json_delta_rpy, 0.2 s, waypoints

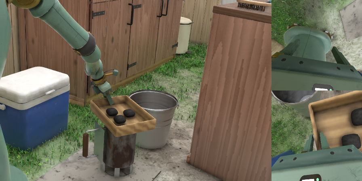R 563 -609 313, 11 -43 -90, -97 -26 1, 23. L 266 -49 482, -21 0 -98, 0 -100 0, 110. Camera -967 -278 1022, 89 -27 -38, -26 -96 8

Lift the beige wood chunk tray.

{"right": {"position": {"x": 0.3, "y": 0.0, "z": 0.0}, "grip": 0.00}, "left": {"position": {"x": 0.0, "y": 0.0, "z": -0.1}}}
